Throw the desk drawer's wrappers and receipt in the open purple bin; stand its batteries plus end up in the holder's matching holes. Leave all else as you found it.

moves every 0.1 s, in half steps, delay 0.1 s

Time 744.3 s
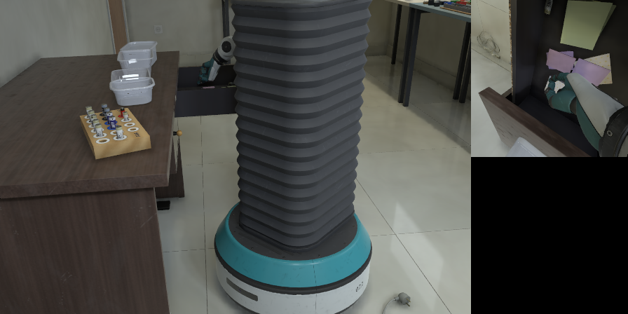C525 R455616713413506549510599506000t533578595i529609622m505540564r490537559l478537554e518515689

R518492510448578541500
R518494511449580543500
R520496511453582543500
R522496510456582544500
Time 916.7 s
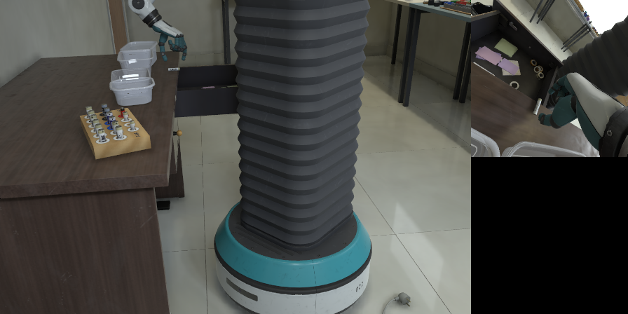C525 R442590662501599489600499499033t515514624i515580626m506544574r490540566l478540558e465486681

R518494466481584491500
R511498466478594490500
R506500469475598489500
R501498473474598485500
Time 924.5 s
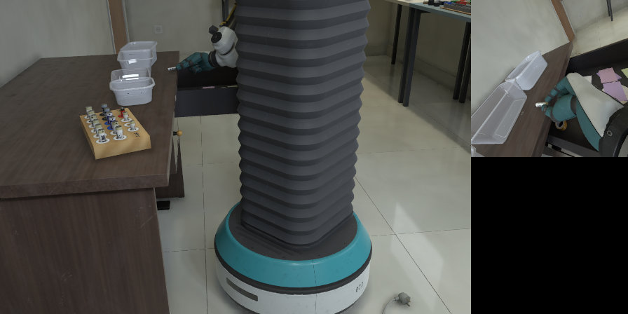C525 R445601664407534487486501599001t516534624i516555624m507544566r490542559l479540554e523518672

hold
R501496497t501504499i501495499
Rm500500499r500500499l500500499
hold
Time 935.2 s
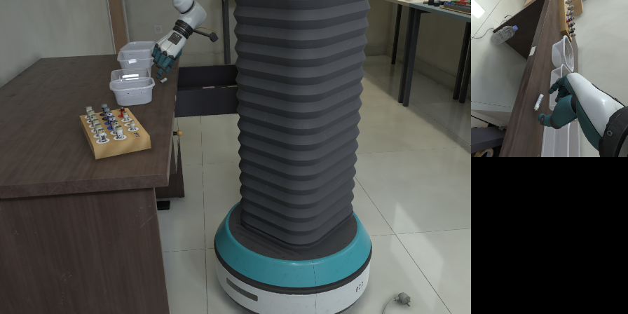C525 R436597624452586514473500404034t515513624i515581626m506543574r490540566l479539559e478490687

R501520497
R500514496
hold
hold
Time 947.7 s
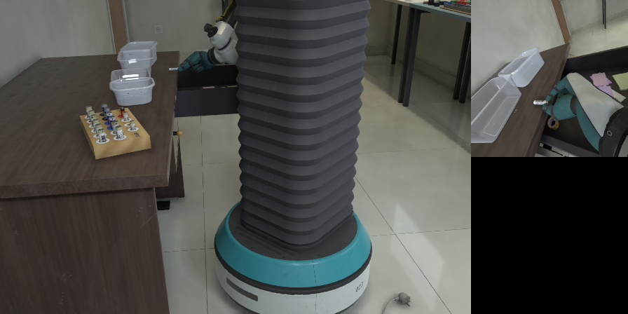C525 R446602664412547490488499599000t515537624i516558625m507544567r491540559l479540553e520515676

R496460491501494502500m500500497l500501498
R493456470504472509500t501509497i501490497r500501499
R487462442508448518500t501507498i501492497m500501498l500501499
R486466421513432525500t501509498i501490497r500501499
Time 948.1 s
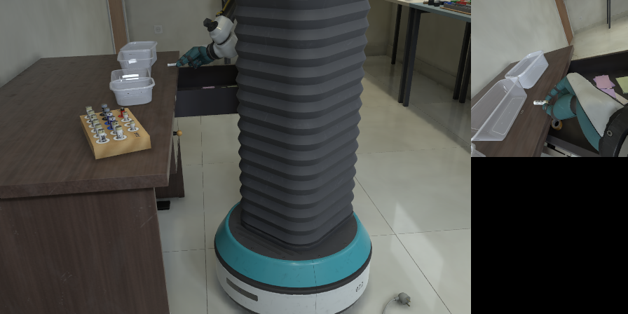C525 R444596660412544481477497597000t515537624i516558626m507544564r490541557l478541551e522512679

R485468408520426526500t502510497i502489496r500501499
R484468402528426527500t502511496r500502499
R485470397530426528500
R485470393534430531500
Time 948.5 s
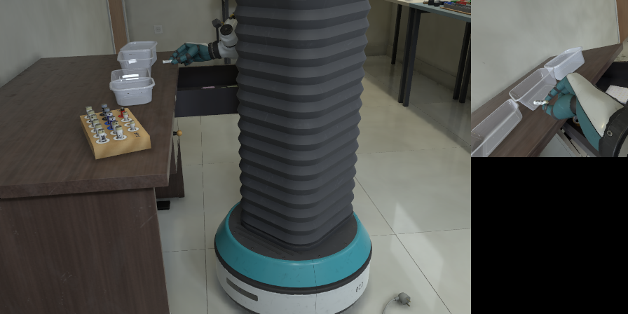C525 R442589642424536446437477574000t515537624i516557625m507545563r490543556l478542551e528514675

R485470388535434535500
R485470384537436538500
R483470380535438539500
R484468378535440543500
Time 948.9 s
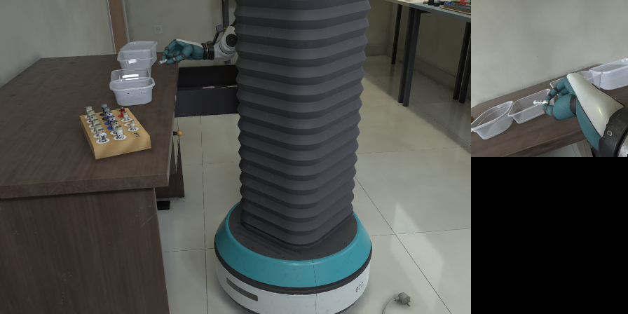C525 R439584620444536425422448533000t515537624i516557625m507545563r490543556l478542551e526519670

R485468375534442546500
R488472376533444549500
R487474374532444551500
R489476373533444553500
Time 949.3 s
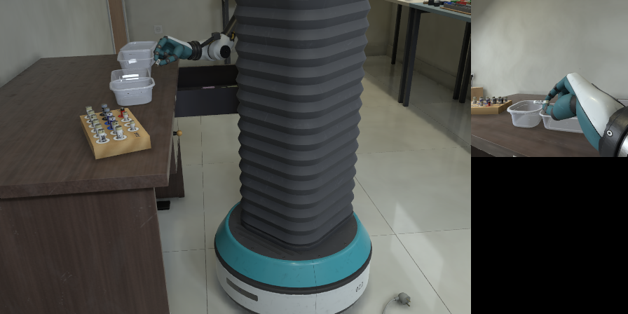C525 R437579596463540416437423491000t515537624i516557625m507545563r490543556l478542551e517526663

R490476375532446556500
R493478376532446560500
R493480376532446560500
R493482378530446561500
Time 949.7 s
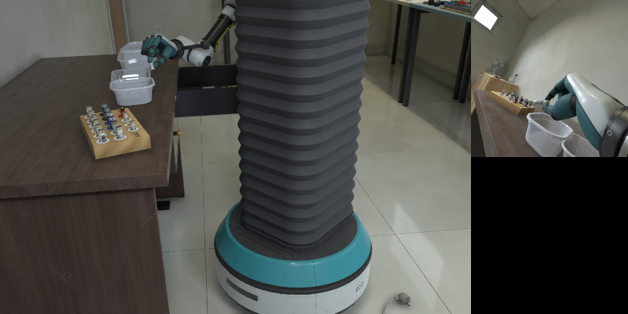C525 R436575570478548415485412454000t515537624i516557625m507545563r490543556l478542551e505532654

R493482378531446563500
R495484382528446562500
R494486380528444562500
R493490378529442559500
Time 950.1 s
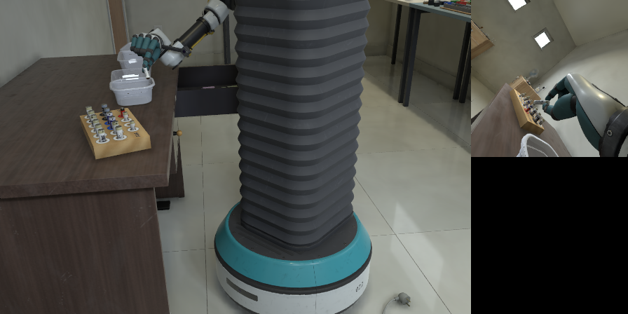C525 R436573550485555418532424443000t515537624i516557625m507545563r490543556l478542551e489536640

R493492378529442555500
R493494376533442549500
R493496376537440547500
R494498380541442543500
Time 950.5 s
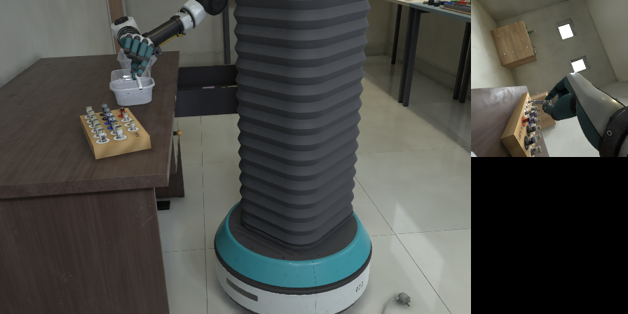C525 R434573524494569428579459454000t515537624i516557625m507545563r490543556l478542551e474533615

R497496385545444541500
R498500398547450540500
R500508417543458538500
R502528451529474524500
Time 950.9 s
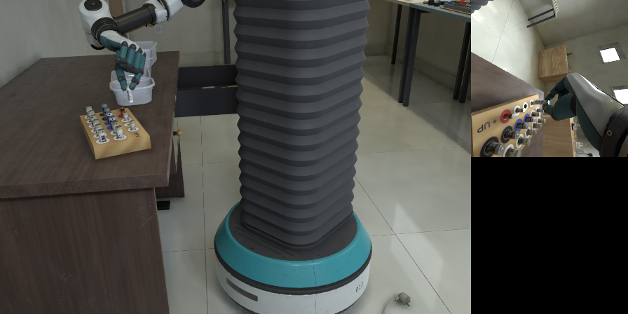C525 R433575506495584446596490475000t515537624i516557625m507545563r490543556l478542551e463521587

R502542479515488513500
R502540499
R503526501
Rt501509497i501491497
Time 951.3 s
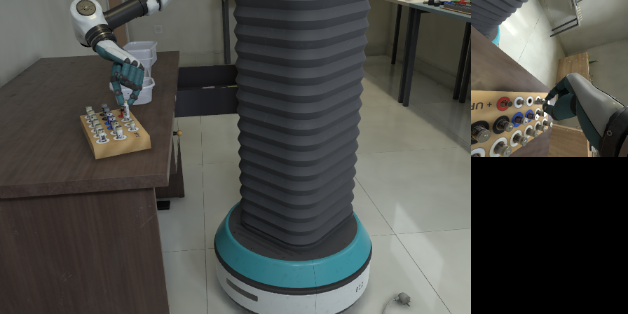C525 R433583502492588454599500483000t515537624i516557625m507545563r490543556l478542551e460515580

R504502500t501506498i501495498
Rt501505499i500496499m500499502r500499502l501499501
Rm500499503l501499502
Rr500499502
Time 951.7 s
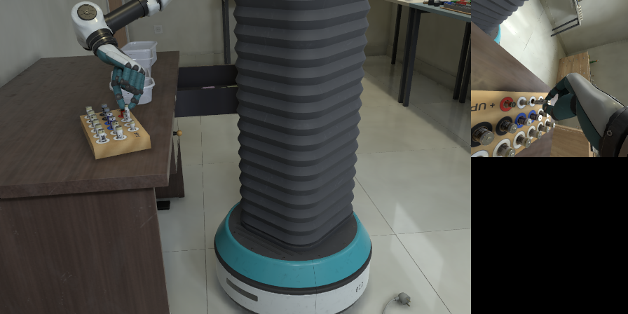C525 R433583502492588454599500483000t515537624i516558626m507544564r490542557l479541552e461515580

Rm500500502r500499502
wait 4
R503496501
R503496503
hold
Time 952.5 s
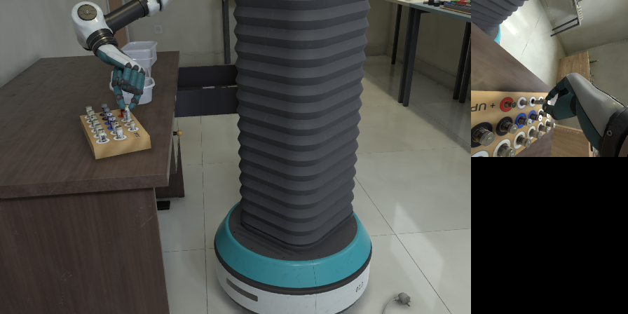C525 R433583502492588454599500483000t516537624i516558626m507544566r490541559l479541553e461515580

hold
hold
R504498498
R505498498
R506500499
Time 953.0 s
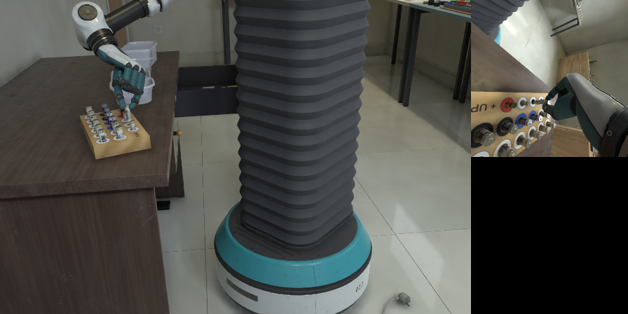C525 R433583502492588454598500483000t516537624i516558626m507544566r490541559l479541553e461516580

R504500500
hold
hold
hold
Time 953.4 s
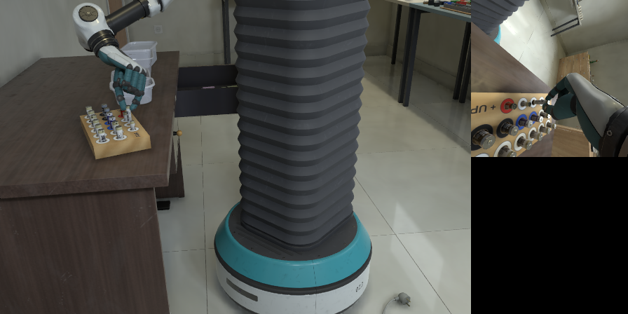C525 R434584502492588454599500483000t516537624i516558626m507544566r490541559l479541553e461516580

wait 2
R504498498
R504500498
R502502499
R502504499
R502504499t500504499i501494498l500500501
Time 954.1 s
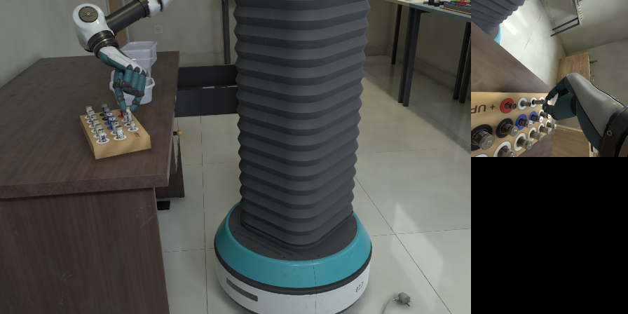C525 R434585502492588454598500483000t516537624i516558626m507544566r490541559l479541553e460515579

R503506501
R503502501
hold
hold
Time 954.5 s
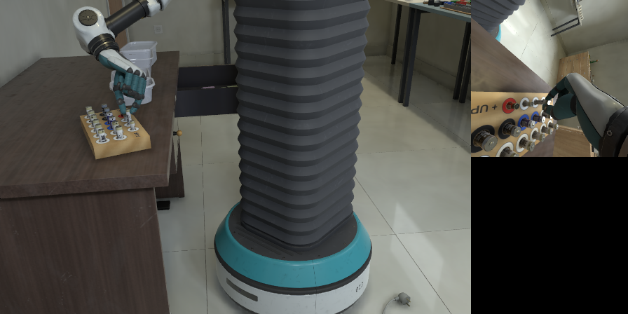C525 R434586502492588454599500483000t515536624i516557625m507544566r490541559l478541554e460514579

hold
R503504501
R501510502
R501512502
R502510504
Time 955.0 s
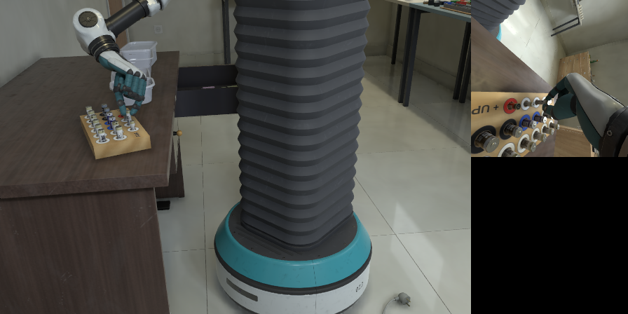C525 R434588502492588454599500483000t515536625i516557625m507544566r490541559l478541554e459512578

R502508504
R501504502
hold
R503498501
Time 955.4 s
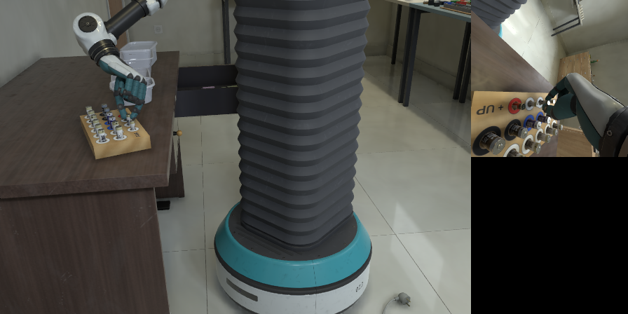C525 R433590502492588454599500483000t515536625i516558625m507544566r490541559l478541554e458510576

hold
hold
Rt500503499i500498499
R503494501t501500500i500499500
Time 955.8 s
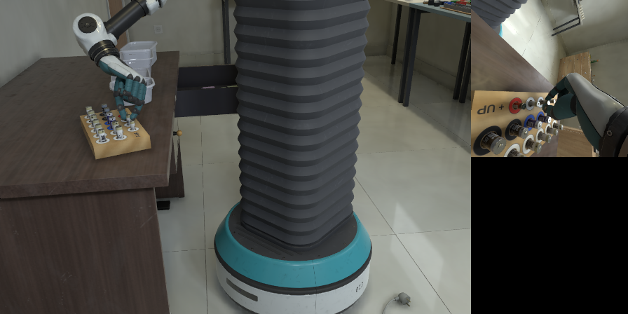C525 R433590502492588454599500483000t515536625i516558625m507544566r490541559l478541554e458511577

R503490501t500498500i500502500
R503484501t500496500i500504500
R504476500
R504468500m500500502r500500501l500500501
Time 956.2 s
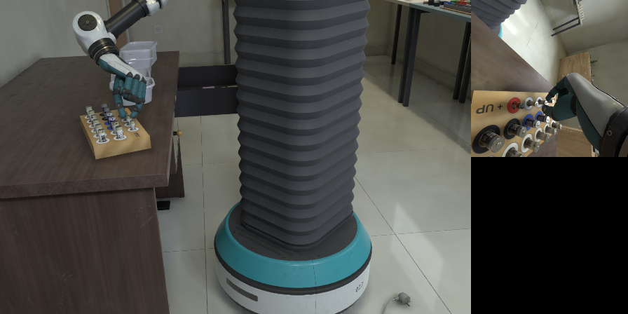C525 R433587502492588454598500483006t515532625i516562625m507544567r490541559l478541554e459513578

R503464501r500500502l500500502
R503466501r500500503
R503476501m499500502r499500503l500500502
hold
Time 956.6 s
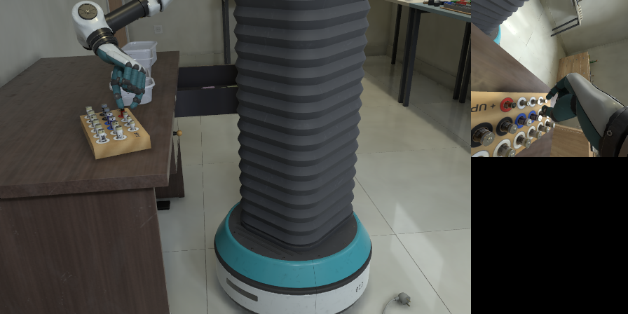C525 R433582503492588454598500483006t515532625i516562626m506544569r490541563l478541556e461516581

Rm500500502r500500502l500500502
Rm500500502r500500502
Rm500500502
R502486499t500505500i500495500m500500504r500499502l501498502
R502466499
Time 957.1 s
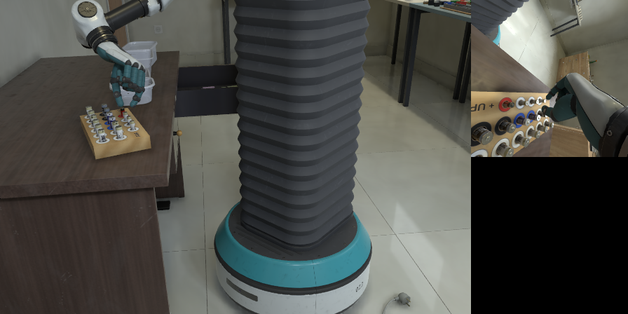C525 R433581502492588454598500483005t515533625i516561626m506544572r490541565l478540559e461516581

R509452516497504493500t499505500i500494500
R521452546489512476500t500505500i501494500
R535466583482520460500t500505500i501494500
R547482608478526451500t500505500i501495500
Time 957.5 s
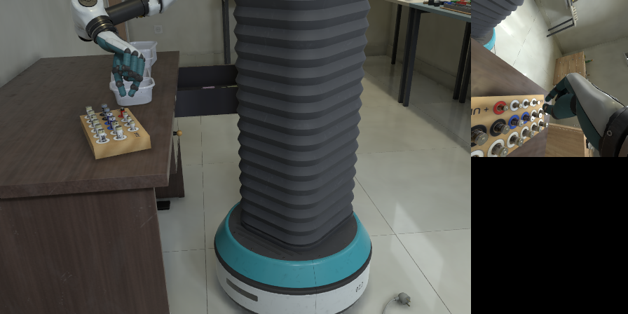C525 R437573509500586449596486476000t515539625i516554626m506544574r490540566l479539560e464524592

R553496623478528446500t500504499i500495499
R556502628479530444500t500508497i501491497m500499498r500500498l500501498
R555504627481532443500m500500497r500500497l501500497
R555506627485534441500t501505498i501495498m500500497r500500497l501500497
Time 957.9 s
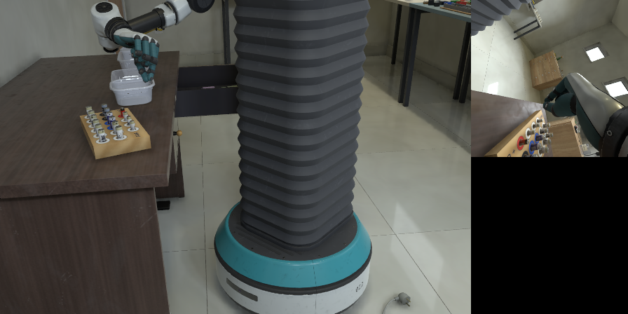C525 R446572530516577438582454465000t515540625i517551625m506544573r490540565l479539559e474534618

R551510624487536438500t500504499i500499500m500500497r500501498l500500498
R550514620490538434500i500501500m500499500r500501500l500501500
R545518620492542429500m500500501r500500501l500500502
R541520620493544426500t501506498i501498499l500500501
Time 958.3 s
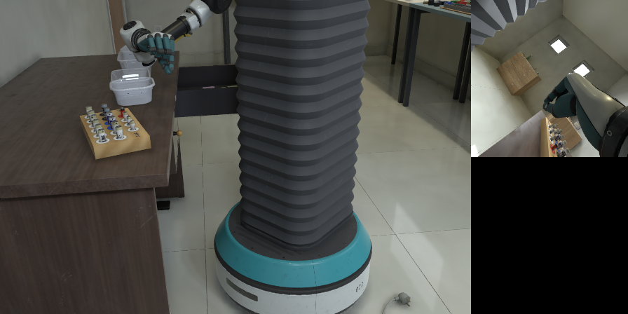C525 R456574553529562427546424454000t514540625i517551625m506543571r490541563l479540557e488535641

R538522623493544426500t500504499i501500500m500500501l500500501
R537524626491546427500t500503499i500501500m500500501r500500501
R533524628493546431500m500500502l500500501
R532526630495546434500r500500501
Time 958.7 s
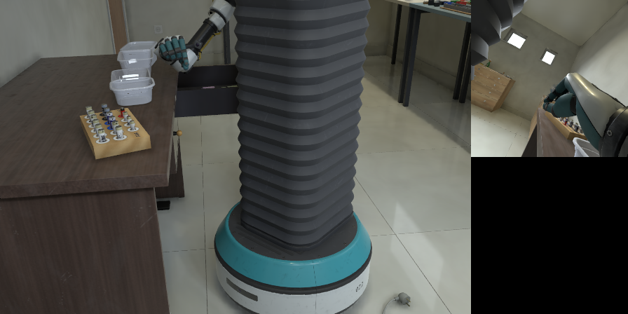C525 R463577577531542415491412453000t514539625i517550625m506543572r490540564l478540558e504531656

R532526635494548439500r500500501
R533524637493550442500l501500501
R532522635496552447500
R535522636498552451500
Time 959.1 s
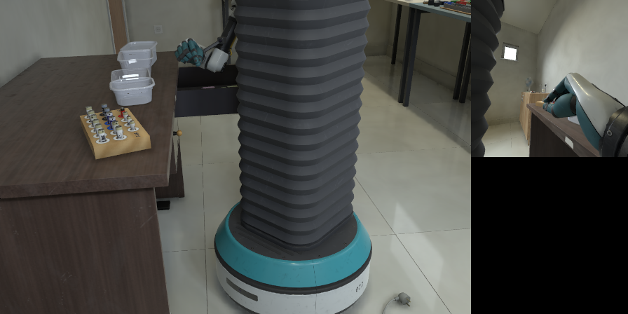C525 R469582606513528405439426470000t514539625i517550625m506544574r490541565l479539559e518525665

R535522636499554454500
R536520638501554458500
R537520637502556462500
R540518638504556465500
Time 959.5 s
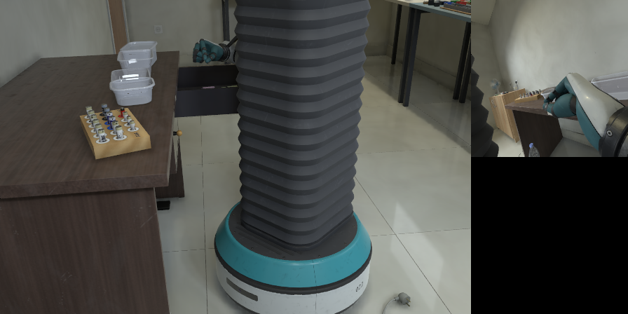C525 R475586632487527405415447496000t514539625i517550625m506544574r490541566l479539559e530517671

R544518636505556467500
R544516636506556469500
R546516631506556469500
R548516632507558471500
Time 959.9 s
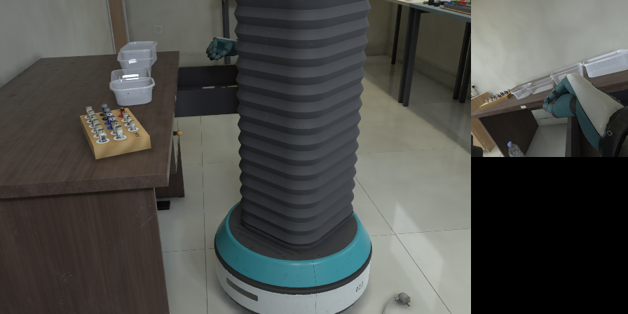C525 R481589656463534413410463524000t514539625i517550625m506544574r490541566l479539559e539510674

R552516630508558470500
R553516627507558471500
R558518625507560471500t500503499i500502500
R564522623505564472500
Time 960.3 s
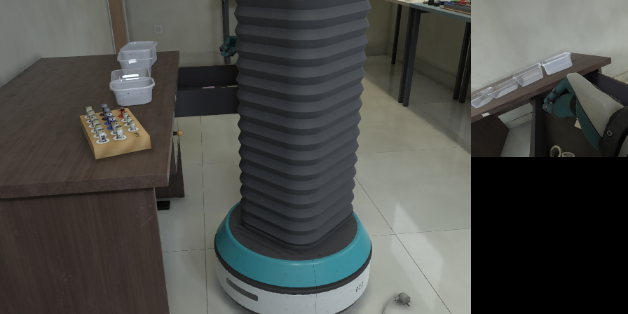C525 R491594685439548436422480560000t514539625i517550625m506544574r490541566l479539559e545504676

R568526616504564470500
R573530608500566471500i500501500
R577540593496568471500
R584550579492570468500
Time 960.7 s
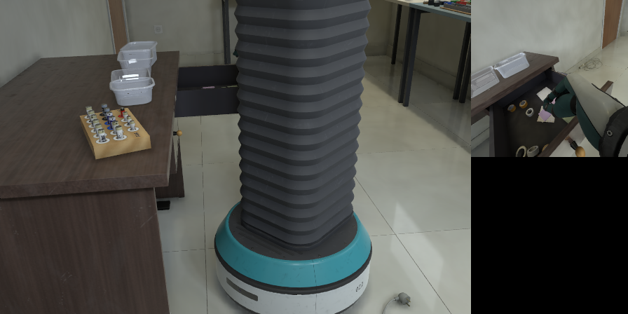C525 R504601708428560465452493587000t514539625i517550625m506544574r490541566l479539559e548501676

R585564558487570466500
R584576535483566466500
R570582510480560470500i500502500
R552576494478552475500
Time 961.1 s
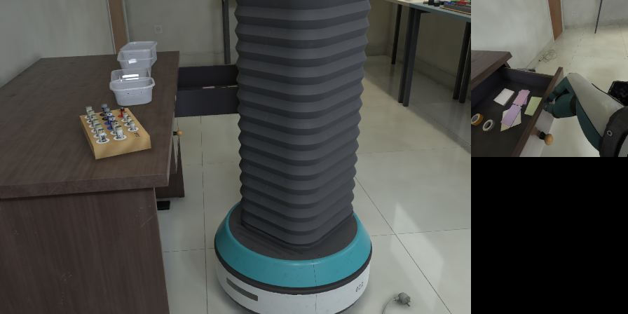C525 R520615717432572489494509599000t514539625i517550625m506544574r490541566l479539559e547504674

R522554486481538482500
R492526488
R479506492
hold
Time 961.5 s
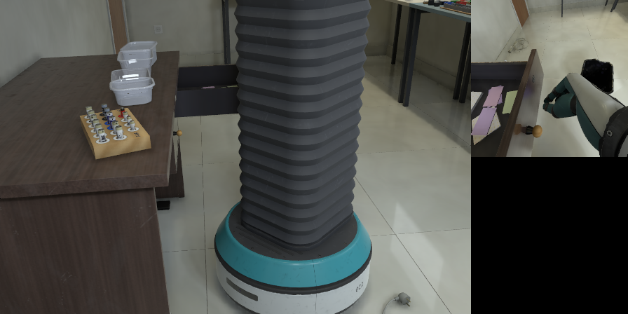C525 R521623715436576494511517598000t514539625i518550625m506544574r490541566l479539559e543506675

hold
hold
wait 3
R497496497
R496496495
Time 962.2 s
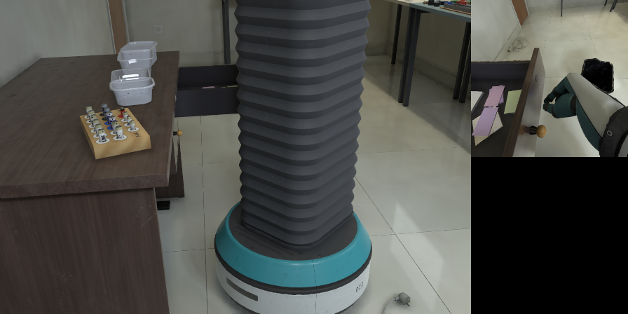C525 R521623715436577494511517598000t514539625i518550625m506544574r490541566l479539559e543506675

hold
hold
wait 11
R486494498
R472494497
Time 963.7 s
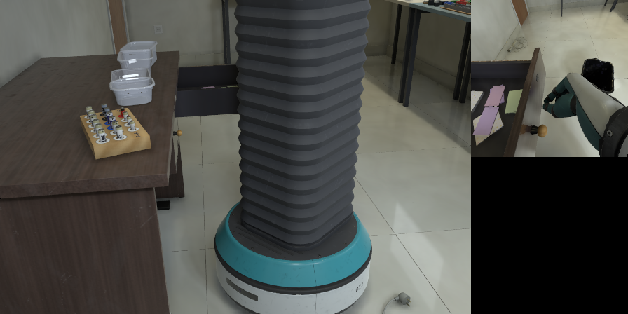C525 R520623715436577494511517598000t514539625i518550625m506544574r490541566l479539559e543505676

R468494497
R477496497
R485496496
R489496496501502502500
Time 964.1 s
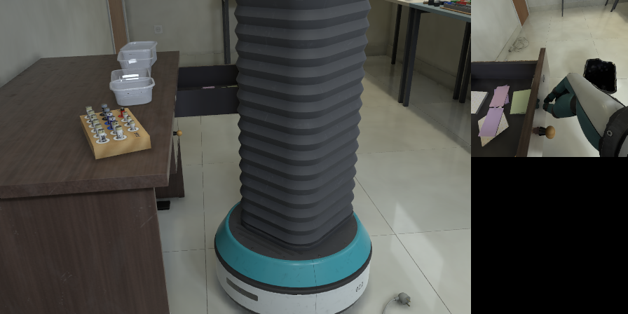C525 R515623715436577494511517598000t514539625i518550625m506544574r490541566l479539559e540505678

R488496497
R480496496t502504499i500500499
R473496494t502505498i500499499m500500499r500500499l500500499
R467498495501500502500
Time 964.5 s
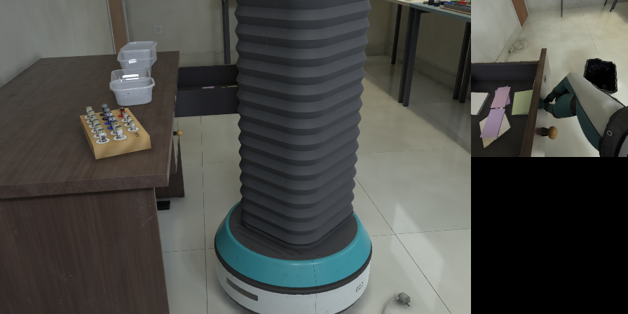C525 R513622715436576495512517598000t512539624i518550625m506544574r490541566l479539559e539504678

R463498495500500504500t503506498i500498499
R458498495t504510498i501495498m500500498r500500498l500500498
R453496493500500504500i501495498m500500497r500500497
R448496493t503509498i500497499m500500497l500500498
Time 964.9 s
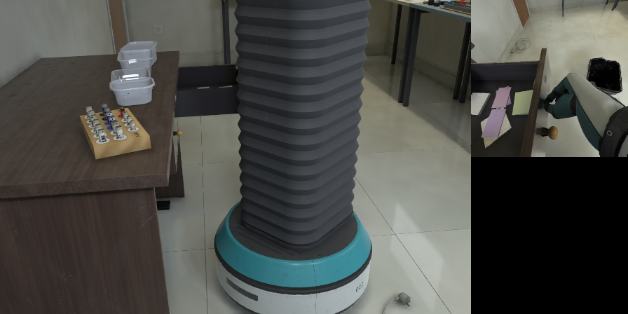C525 R507622714434575495512517598000t512540624i518549625m506544572r490540564l479539557e536505680

R439498492500500504500t503504500i499502501m500500499r500500499
R435498492501498506500t503503500m500500502r500500502l500500501
R431498492501498506500t504505500i500499500m500500503l500500502
R429498493501500506500t504511497i501491497m500500501r500500501l501500501
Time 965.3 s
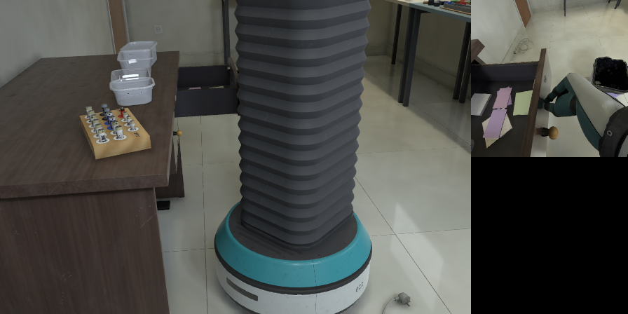C525 R495622713432573494511518598000t511541625i517552626m506544572r490540564l478539557e530506681

R426498492501500506500m500500497r500501498l501501498
R426498492501500506500t504508497i501493497
R426498492501500506500t504506498i501495498
R426496492500500504500t504501500i500500501m500500501l500499501
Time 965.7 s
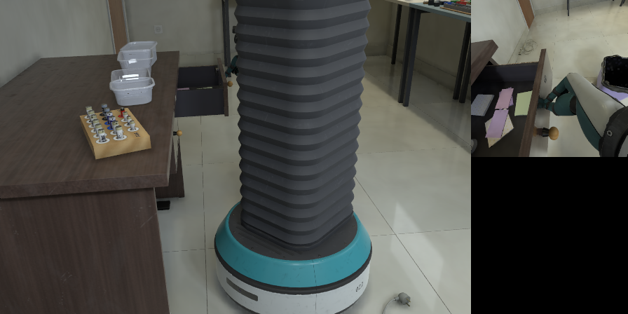C525 R483623712430571494510518598000t511542624i517550625m506544569r490541562l479540556e523507682

R426496492498500505500m500500503r500499502l500499502
R425496490499500507500t505509498i501494498l500499502
R426498492501500506500t505514495i502487495m500500498r500500498l500501498
R426498492501500506500l501500498
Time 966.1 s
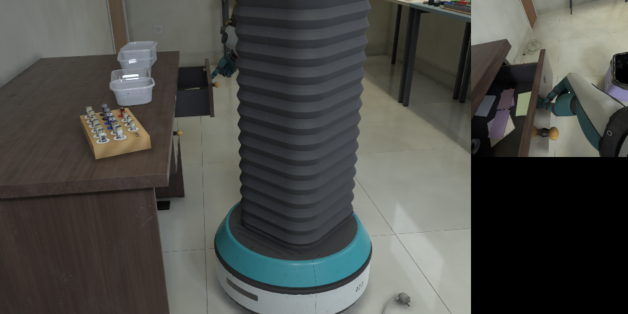C525 R468622711427568494510519598000t512543624i517551626m506544571r490540563l479540557e516509682

R426498492501500506500t504511496i502489496m500500497l501501498
R425496490499500507500t504512496i502488496m500500497r500500497l500501498
R430496490m500500497l500500498
R433496493500498504500t505510497i502490497m500500497r499501497l500500498
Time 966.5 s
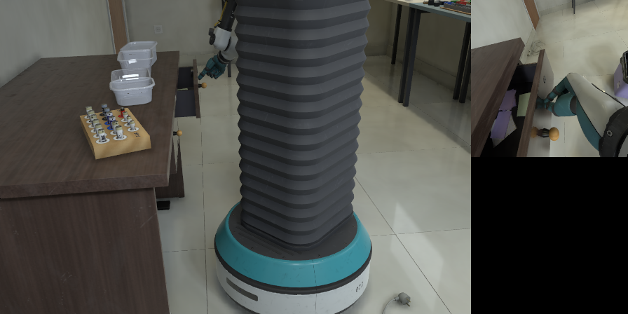C525 R455623710424565494509520598000t511542624i517550625m507544567r491541559l479541554e508511680

R437496491500498504500t504501500i500501500m500501500r499501500l500500499
R441496491501500506500t504505499i500497499m500500504r500500503l500500503
R447496493t504512496i501489496m500500503r500500503l500500502
R455498494500500504500t504514495i502487495m500500499r500501499l500500499
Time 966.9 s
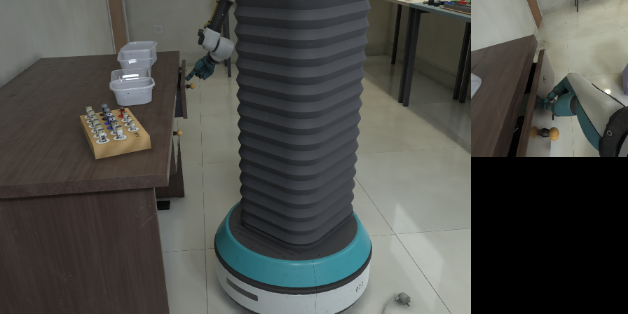C525 R445623709423563494509520598000t511542624i517551626m507544569r490541561l478540555e503513678

R461496496t505511496i502490496m500500497
R464496494t505510497l501501498
R472496495501500502500t505512496i502488495m500501498r500501498
R476496495m500501498l500501499
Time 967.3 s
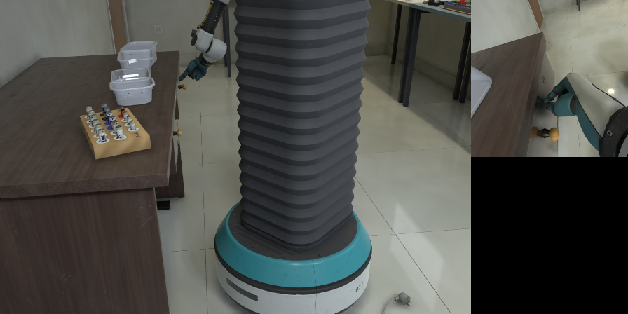C525 R439623709422562494508520598000t511543624i517551625m507544565r490542558l479541553e499514677

R484496494t505513496m500501498
R487496495r500500499l500500499
Rm500500499
Rr500500499
